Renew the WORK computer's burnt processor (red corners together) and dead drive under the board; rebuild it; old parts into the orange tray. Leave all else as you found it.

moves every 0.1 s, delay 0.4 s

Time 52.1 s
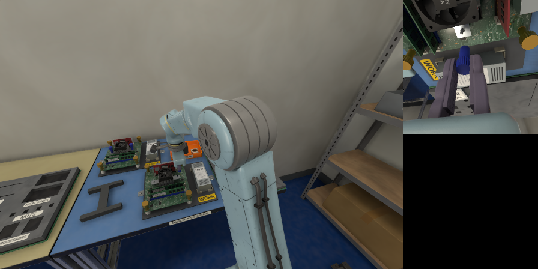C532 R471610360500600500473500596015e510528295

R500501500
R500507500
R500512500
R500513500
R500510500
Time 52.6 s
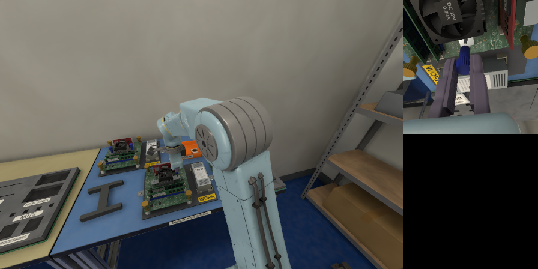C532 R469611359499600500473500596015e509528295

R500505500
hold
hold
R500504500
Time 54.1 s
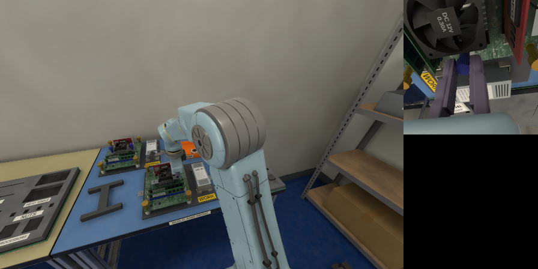C532 R469617359499600500473500596015e507529298

R500497500
hold
hold
R500500500
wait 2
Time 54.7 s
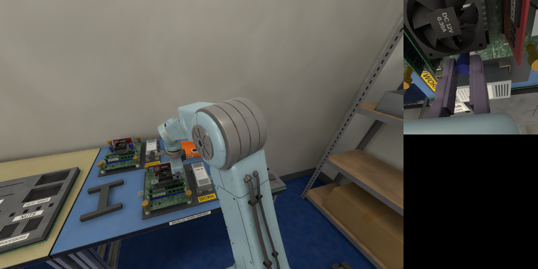C532 R469617359499600500473500596015e507529297

hold
R500500500500500500511
hold
hold
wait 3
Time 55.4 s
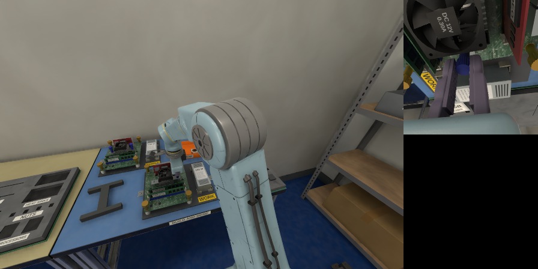C532 R469617359499600500473500596019e507529297

R500497501
R499494502
R499488502
R501483501
R505480501
R512481503
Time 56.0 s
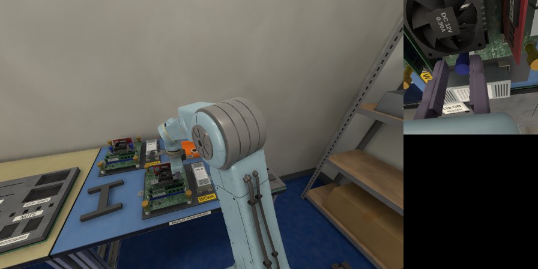C532 R469616359499600500473500596026e507529297

R527487508
R541494512
R549500514
R552505515
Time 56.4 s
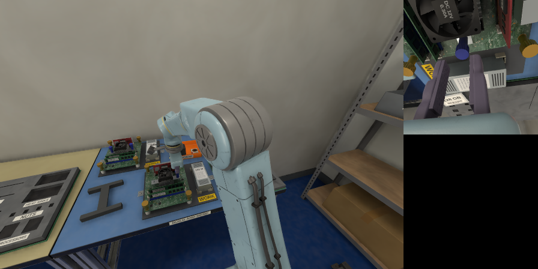C532 R470610360499600500472500596026e509528295

R553509516
R551510515
R548513513
R543515512
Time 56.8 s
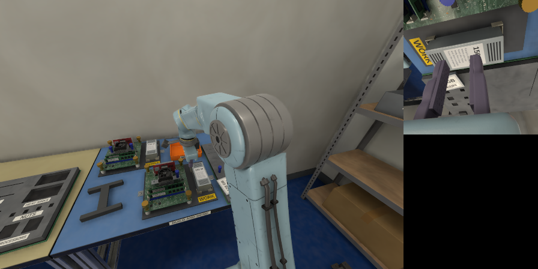C532 R486606364499600500472500596026e515526294

R529516509
R515513505
R506507502
hold
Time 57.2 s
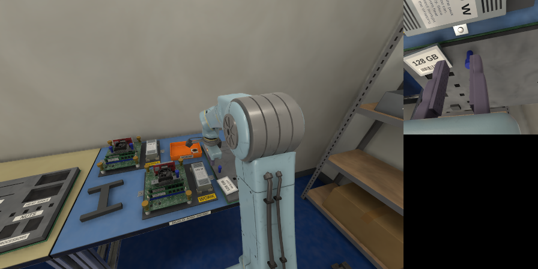C532 R508611371499600500472500596026e520527298

hold
hold
R500506500
R500512500
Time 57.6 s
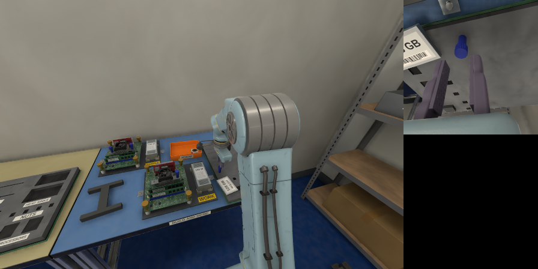C532 R517616374499600500472500596026e522528302

R500515500
R500514499
R500510497
R501505496
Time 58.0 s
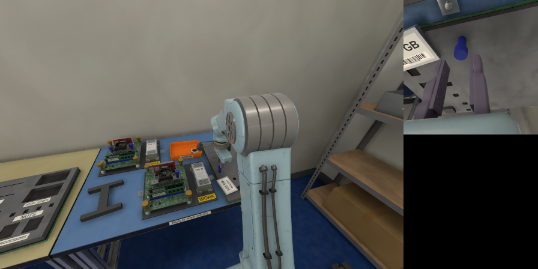C532 R517618374499600500473500596026e522528302

R501502497
hold
hold
R500500500500500500474
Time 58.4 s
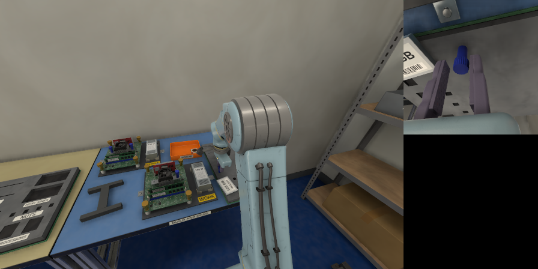C532 R517623373499600500473500596026e521529304

hold
hold
hold
hold
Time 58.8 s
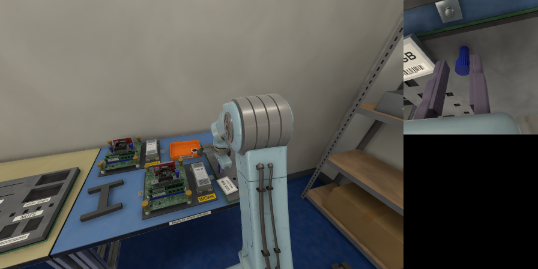C532 R517623373499600500473500596026e521529304

hold
hold
hold
R500492500
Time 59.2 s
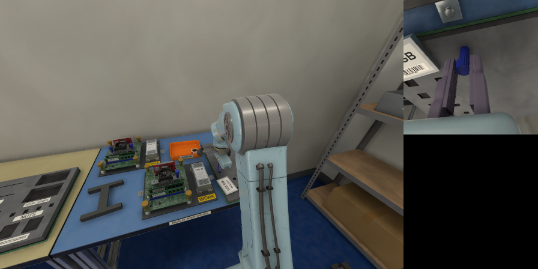C532 R517623373499600500473500596016e521529304

R498484499
R490479497
R479477494
R463477490
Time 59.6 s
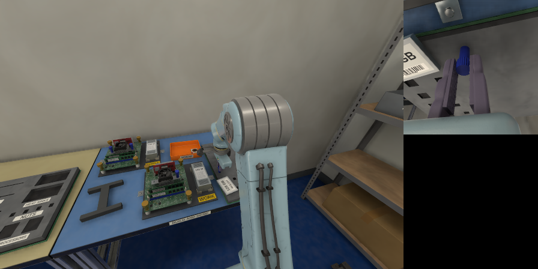C532 R517623372499600500473500596015e521529304

R450479486
R443483484
R443485484
R443488484
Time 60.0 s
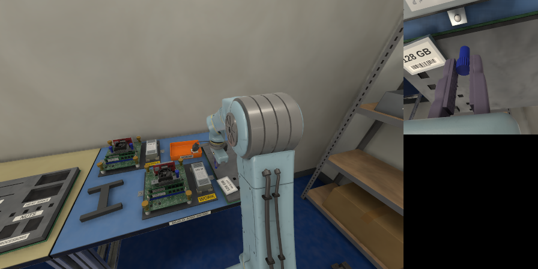C532 R511614371499600500473499596015e521527299

R442489484
R442491484
R442493484
R443497484
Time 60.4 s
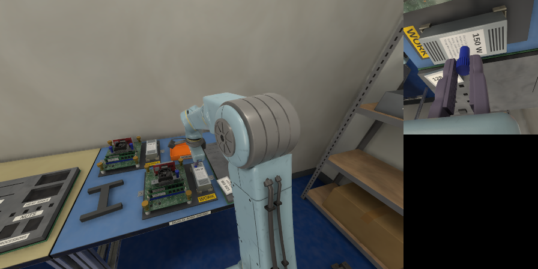C532 R486606363499600500473500596015e516526294

R446501485
R460509489
R475516493
R489519497
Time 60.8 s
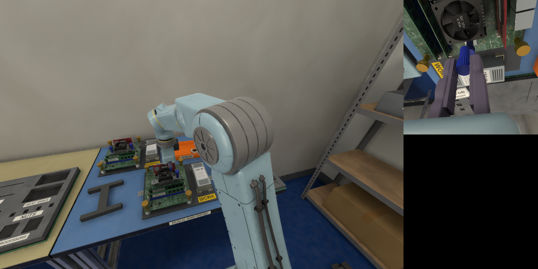C532 R461602356500600500473500596015e508528293

R497519499
R501512500
hold
hold
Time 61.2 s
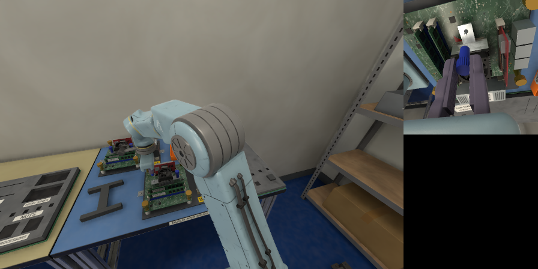C532 R445607352500600500472500596015e499531295

hold
R500506501
R500513501
R500514501
R500510500
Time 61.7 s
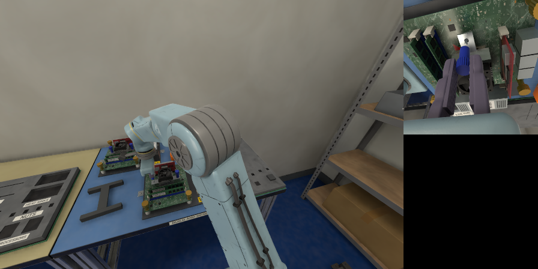C532 R445611352499600500472500596015e498532296

R500505500
hold
hold
R500504500
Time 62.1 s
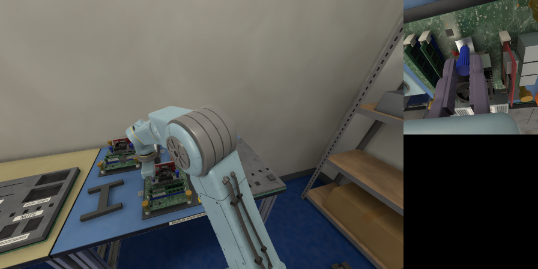C532 R445616352499600500473500596015e496533297

R500508500
R500511500
R500514500
hold
R500514500
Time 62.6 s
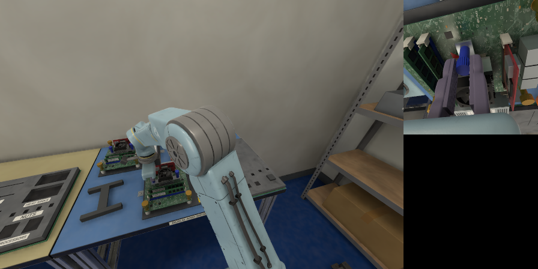C532 R445617352499600500473500596015e496533298

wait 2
R500510500
R500506500
R500502500
R500499500
R500498500
hold
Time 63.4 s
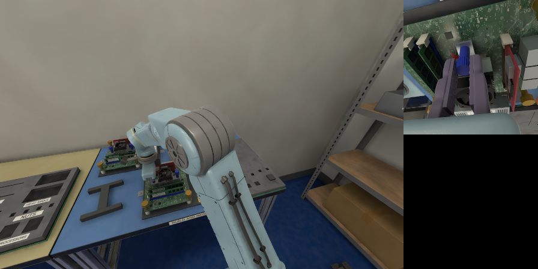C532 R445617352499600500473500596015e496533298

hold
R500500500
hold
hold
hold
R500500500500500500511
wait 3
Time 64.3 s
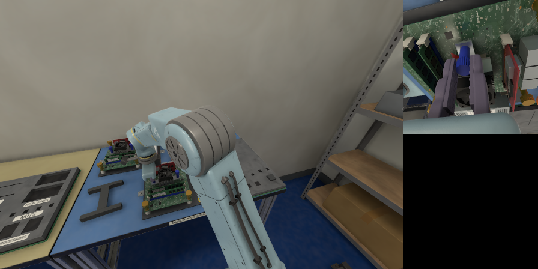C532 R445617352499600500473500596015e496533298

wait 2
R500497501
R500494502
R500487502
R501480502500502500505
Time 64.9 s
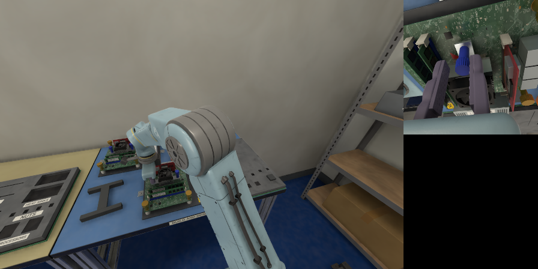C532 R445617352499600500473500596026e496533298

R506475506500510500500
R512474512500520500500
R520482520500532500500
R527490526500542500500
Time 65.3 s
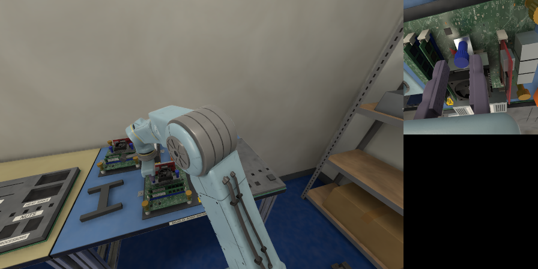C532 R445613353499600500473500596026e497533297

R530497529500547500500
R530502528500547500500
R529505528500547500500
R528508528500546500500
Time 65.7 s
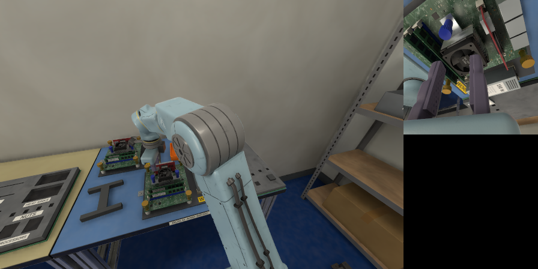C532 R452603359499600500510500599031e499532296

R529514528500546500500
R526519525500542500500
R518520517500528500500
R508518508500513500500
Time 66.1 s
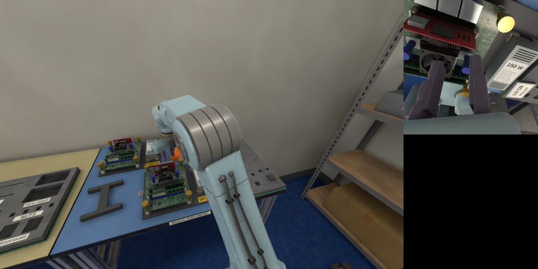C532 R465604372499600500574501568031e499533300

R503511502
hold
hold
R499500500
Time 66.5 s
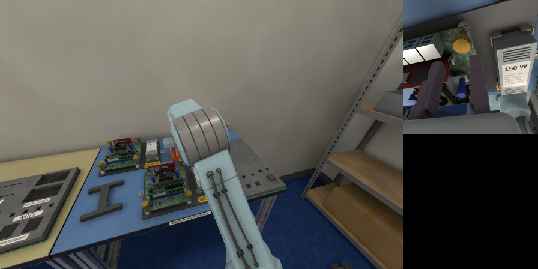C532 R474612381499600499597501522031e496537306

hold
hold
R500506500
R500511500
R500514500
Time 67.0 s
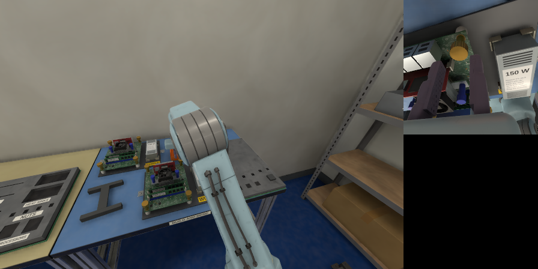C532 R474614381499600500598501521031e495538307

R500513499
R498509499
R496505499
R497503500
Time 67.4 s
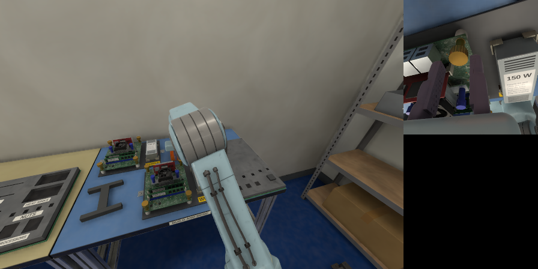C532 R474617381499600500598501521031e495538308

hold
hold
R499500500500500500469
hold
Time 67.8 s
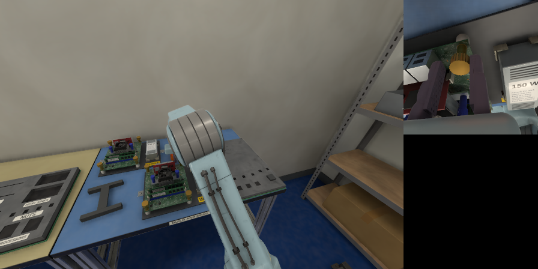C532 R473621381499600500598501521031e493539309

hold
hold
R500500500
hold
hold
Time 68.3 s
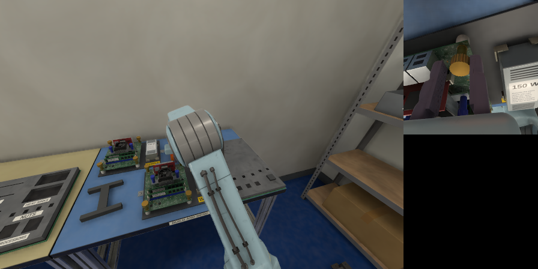C532 R473621381499600500598501521025e493539309

hold
R500500501500488500500
R499500502500475500500
R498500503500461500500
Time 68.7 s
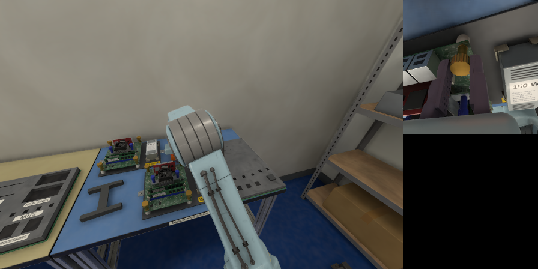C532 R473621381499600500598501521022e493539309

R497500504500450500500
R497500503500445500500
R496500503500445500500
R495500501500445500500
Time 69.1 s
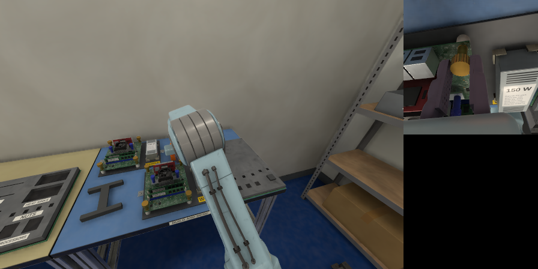C532 R473621381499600500592501538021e494539309

R495500501500444500500
R495500499500444500500
R496500499500445500500
R496500498500446500500e514500507
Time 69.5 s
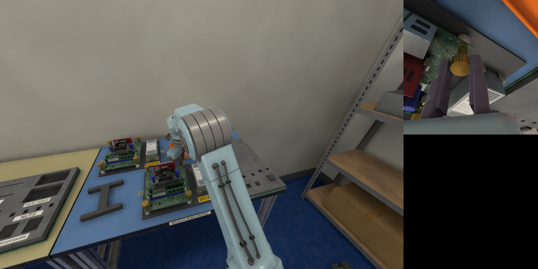C532 R472621383500600500538500593021e499539313

R497500497500444500500
R497500496500445500500
R498500496500445500500
R499500495500445500500
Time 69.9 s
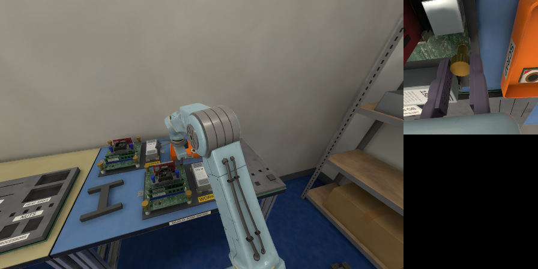C532 R469621383500600500456500590021e503539316

R500500495500444500500
R501500495500445500500
R502500496500446500500
R503500496500446500500
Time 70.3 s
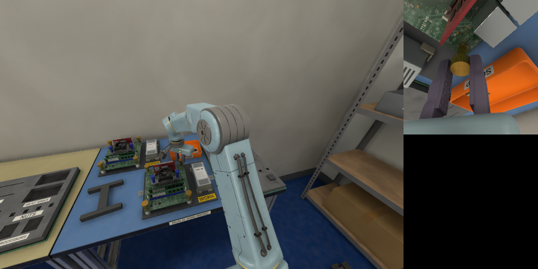C532 R468620381500600500404500526021e509539318

R504500497500446500500
R504500498500447500500
R505500499500447500500
R505500500500447500500
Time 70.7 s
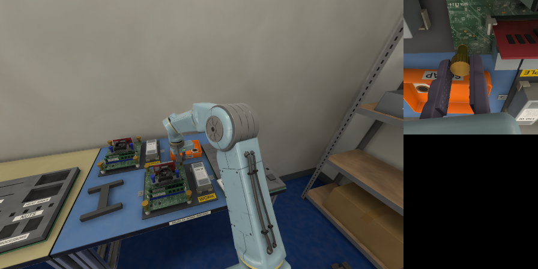C532 R468620379499600501416500446021e514538319

R505500500500447500500
R505500501500448500500
R504500502500447500500e515506510
R504500503500448500500
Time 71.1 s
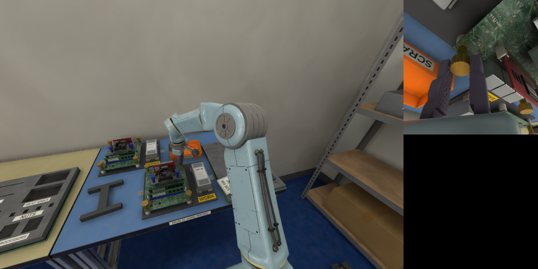C532 R470620378499600500482500402021e520538321

R503500504500447500500
R502500504500448500500
R501500504500449500500
R501500504500453500500
